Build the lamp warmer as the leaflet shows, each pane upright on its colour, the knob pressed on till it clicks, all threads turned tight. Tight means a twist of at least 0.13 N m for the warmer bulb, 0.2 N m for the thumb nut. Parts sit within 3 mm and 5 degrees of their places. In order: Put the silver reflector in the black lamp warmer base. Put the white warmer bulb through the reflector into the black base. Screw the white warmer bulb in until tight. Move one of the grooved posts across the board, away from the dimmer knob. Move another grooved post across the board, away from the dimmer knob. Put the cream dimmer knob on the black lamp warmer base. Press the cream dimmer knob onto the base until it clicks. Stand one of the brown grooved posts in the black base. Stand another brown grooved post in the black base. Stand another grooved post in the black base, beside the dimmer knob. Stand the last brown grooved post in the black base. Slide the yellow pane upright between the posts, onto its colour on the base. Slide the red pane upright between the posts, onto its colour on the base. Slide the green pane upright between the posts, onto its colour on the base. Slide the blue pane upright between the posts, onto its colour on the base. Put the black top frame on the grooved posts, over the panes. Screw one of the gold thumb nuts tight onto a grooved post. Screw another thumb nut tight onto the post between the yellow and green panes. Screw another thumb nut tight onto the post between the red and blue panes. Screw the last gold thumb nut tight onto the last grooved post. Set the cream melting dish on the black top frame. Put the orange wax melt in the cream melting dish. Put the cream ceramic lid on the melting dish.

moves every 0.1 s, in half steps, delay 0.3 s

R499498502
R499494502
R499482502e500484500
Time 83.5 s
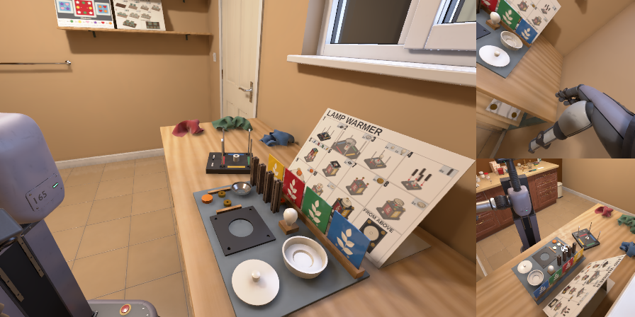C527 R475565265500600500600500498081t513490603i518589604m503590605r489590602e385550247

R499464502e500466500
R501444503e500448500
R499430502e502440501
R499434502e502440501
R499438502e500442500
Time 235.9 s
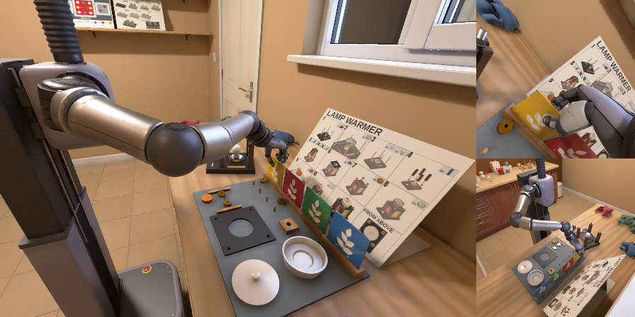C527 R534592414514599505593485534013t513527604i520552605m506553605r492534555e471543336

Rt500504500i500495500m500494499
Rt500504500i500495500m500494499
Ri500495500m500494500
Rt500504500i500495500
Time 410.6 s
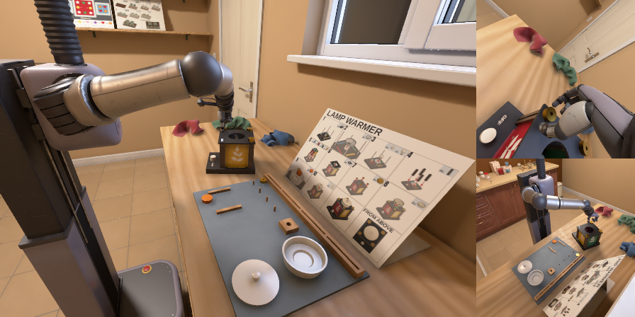C527 R487581469500600499494501600023t513515604i513564605m506536562r491534555e480524374

hold
hold
R498502500500502500500t500502500i500499500
R498502500500506500500t500505500i500496500
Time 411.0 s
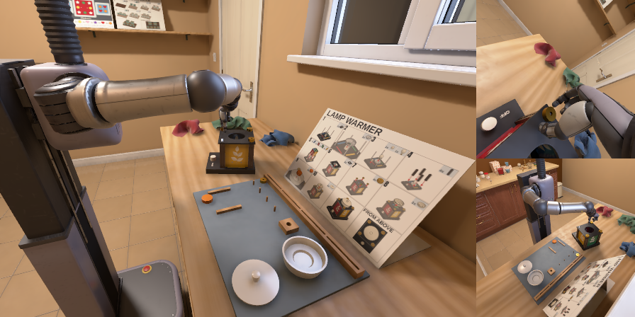C527 R487581469500600500478500598023t513515604i513564605m506536562r491534555e480526375

R498502500500508500500
R498500502500508498500t500504500i500496500
R498500502500508498500t500504500i500496500
R498498502500510500500t500504500i500496500
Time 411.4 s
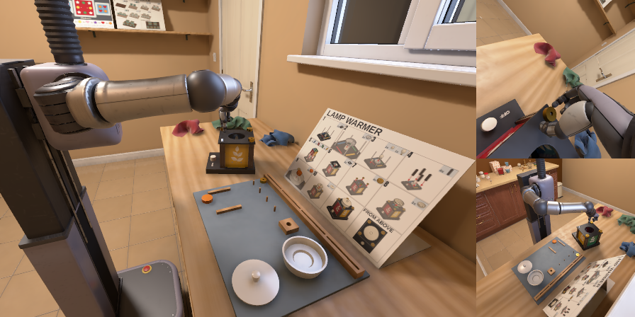C527 R487581469500600500480500598018t513518604i513561605m506536562r491534555e480526374

R498498500500522500500t500504500i500496500
R498498500500534500500t500499500i500496500
R498498500500542500500i500496500
R496500500500546500500t500502500i500499500e490454503
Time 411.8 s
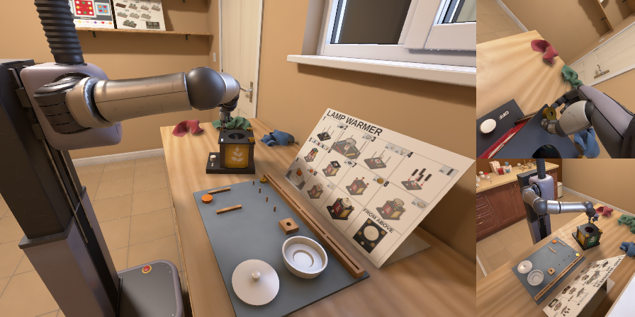C527 R487581469500600500486500599012t513522605i513557605m506536562r491534555e480524374

R498500500500548500500t501516496i502487496m500500499r500500499
R498500500500548500500t503528489i505476489m500500497r500500497
R498498500500550500500t505535484i506468483
R498498502500550500500t505533484m500500497r500500498
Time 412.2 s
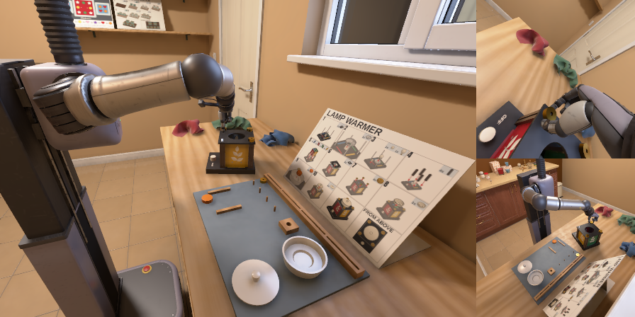C527 R487581469500600500510500599010t512523604i513554605m506536562r491534555e478517374

R498498502500550500500t505534484m500500497r500500498e482458521
R498498502500550500500r500500498
R500498502500548500500m500500497r500500498
R500498500500548498500
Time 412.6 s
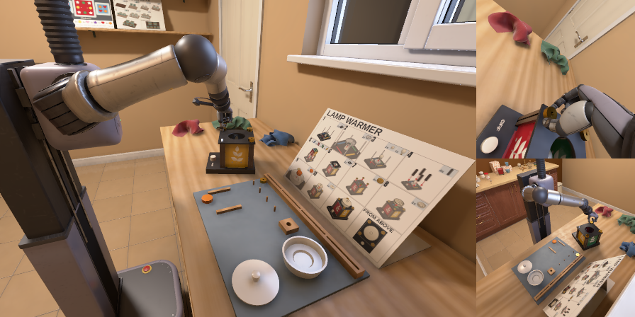C527 R487581469500600500537500593008t511524604i513553605m506536558r491534552e475509378

R500498500500548498500t508534483m500500497r500501498e490486523
R500498500500550498500
R500498500500550500500
R498498500500550500500t509534483m500501499r500501498
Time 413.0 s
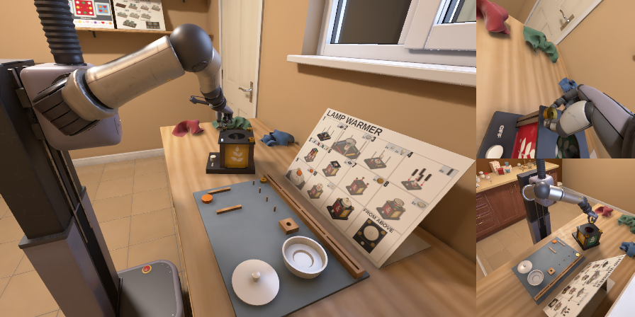C527 R487581469500600500560500580008t509524604i514553605m506536555r491534550e473505381

R498498500500550500500
R498498500500548500500
R498498500500548500500
R498498500500548500500t510534483m500501499r500501500e489500535
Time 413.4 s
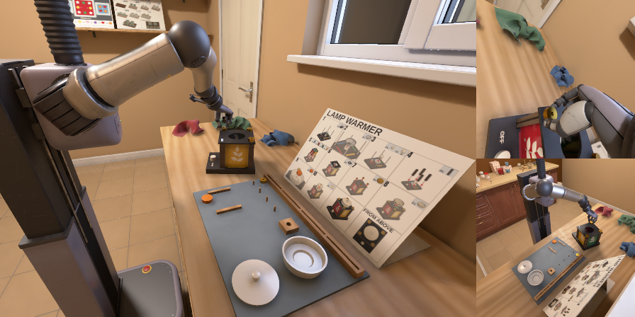C527 R487581469500600500579500561008t509525604i514553605m506537553r491535547e471504386

R498498500500550498500
R498498500500550498500
R498498500500550500500t512534483i505469483
R498498500500546500500
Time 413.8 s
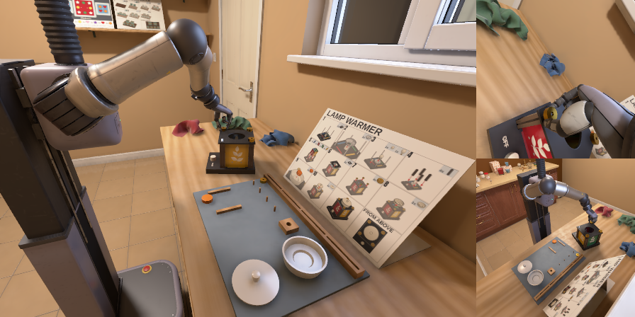C527 R487581469500600500593500538009t509525604i514553605m506538553r491536547e469503392

R498498500500538500500
R498498500500528500500e493506521
R498498500500522500500
R498498500500518500500t513534483i505470484
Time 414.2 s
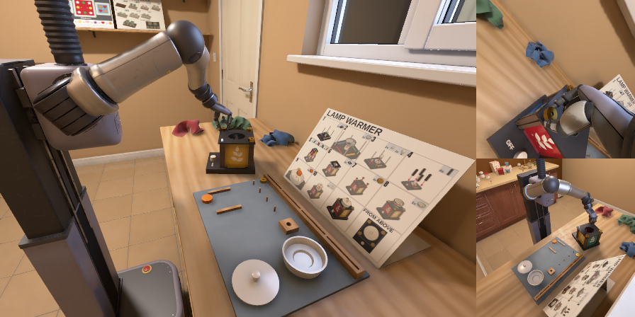C527 R487581469500600500599500513009t509525604i514553605m506538552r491536547e467503397

R498498500500518500500
R498498500500518500500t514534482
R498498500500518500500
R498498500500498500500
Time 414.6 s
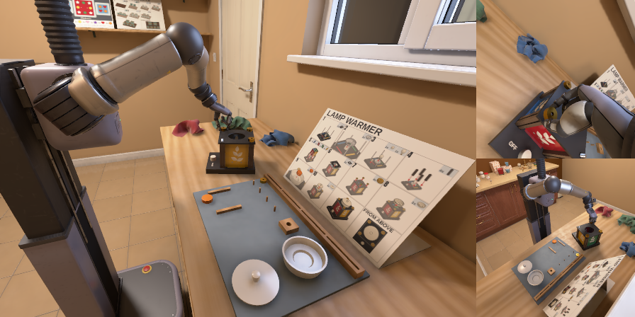C527 R487581469500600500600500502009t509525604i514553605m506538552r491536547e466504400

hold
Rt515535482
hold
hold
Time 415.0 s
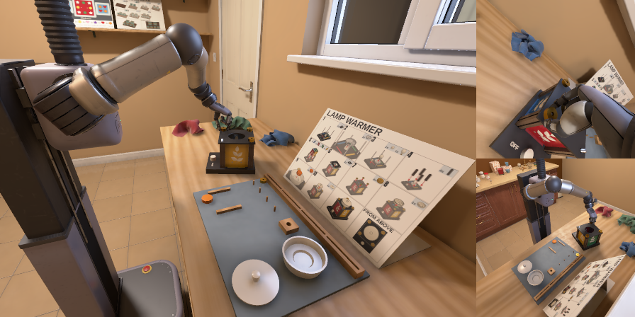C527 R487581469500600500600500499009t509525604i514553605m506538552r491536547e466504400

Rt511527489i503476490
R498496502t504510498i501491498
Rt500499500i499501500
R498492502t500498500i499502500
R498478502t500497500i499503500
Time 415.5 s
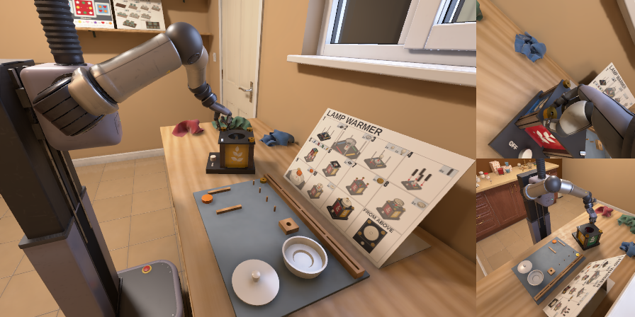C527 R487581468500600500600500501010t511524604i515554605m506538552r491536547e466504400

R500460498500498500500t501497500i500503500
R509444485500484500500t502491500i499509500m500499504r500499504
R520438468500468500500t502493500i499507500m500499505e513470429
R536444447500448500500t502496500i499504500m500500505r500499504e524476394
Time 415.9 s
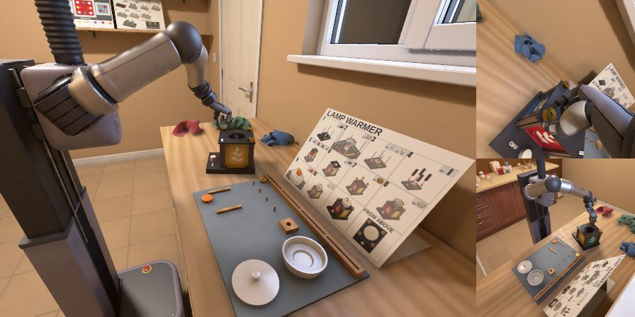C527 R487579469500600500600500501015t510521604i514558605m506538552r491536547e465502399

R549456432500432500500m499500505r500499504e530488367
R556470422500420500500m499500504r500499504e529502353
R558482420500416500500m500499504r500499503e525518352
R558490420500414500500e520534358
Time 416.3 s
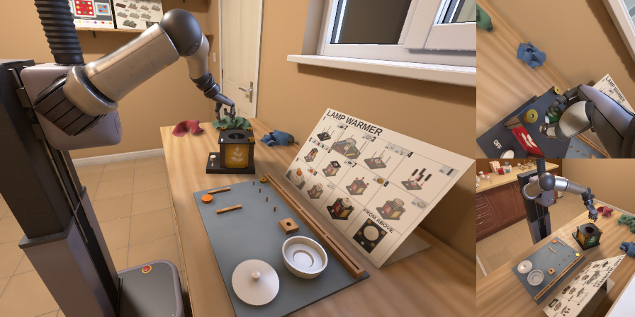C527 R492570462500600500597500524024t512514604i513564606m505537558r492535552e468498385

R558496420500414498500e515546371
R558504420500414498500e511560383
R560512419500416498500e511574399
R560520421500416500500
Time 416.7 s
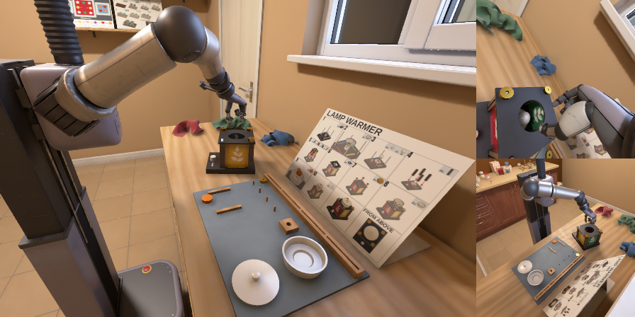C527 R501567449499600500576501566024t512514604i513564606m505536562r492534555e472502362

R560528421500414500500
R558542422502414498500
R557556424502414498500
R555578426502418498500
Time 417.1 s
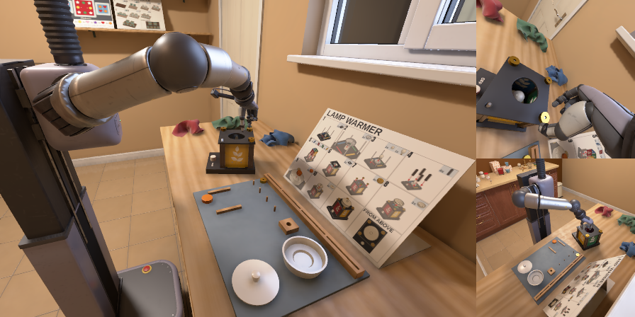C527 R511570436499600499538501592024t512514604i513564606m505536562r492534555e474515348

R551598432500424498500
R540612447500440498500
R527616464500456500500
R514600479500474500500e506564526
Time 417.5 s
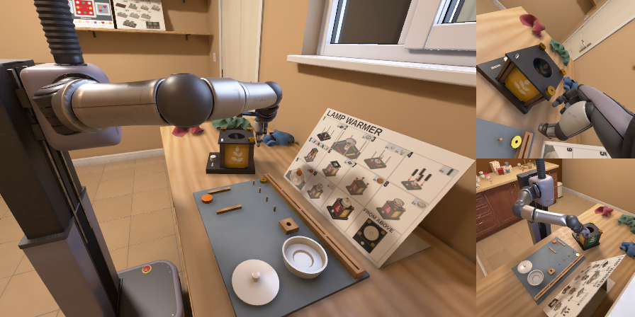C527 R521581424500600500494500600024t512514604i513564606m505536562r492534555e476528346

R505578490500486498500e505548520
R500546496500494498500
hold
hold
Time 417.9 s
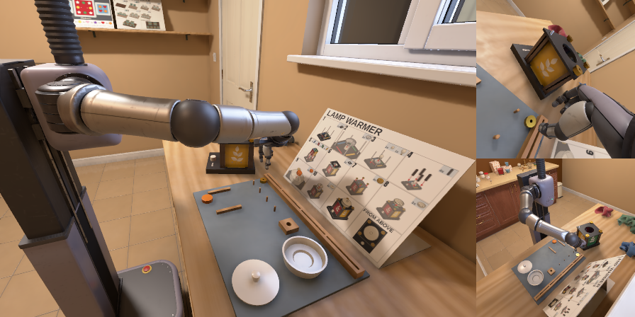C527 R525598419499600500475500597024t512514604i513564606m505536562r492534555e478538351

hold
hold
hold
hold
